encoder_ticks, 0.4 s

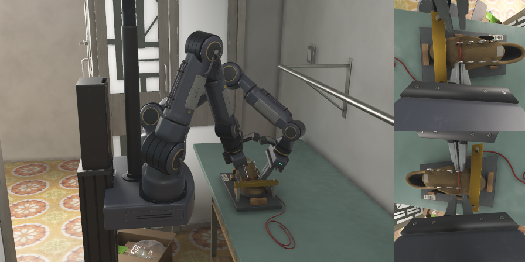R joints -48 35 -20 132 -24 -3 50, 365 2 903, 34 33 -88, 11 -95 -31, 13. L joints -24 66 3 68 -21 84 36, 454 14 874, -39 25 -89, 11 97 22, 2. Torso joints 522. Base. Camera -24 -1472 1535, 14 94 -30, 99 -15 0
1503,2445,1817,3553,1776,2018,2616,13,1780,2802,2087,2827,1806,3007,2459,2,522,0,0,2048

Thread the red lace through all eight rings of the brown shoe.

1659,2476,1964,3482,1773,2120,2604,13,1780,2802,2087,2827,1806,3007,2459,0,522,0,0,2048
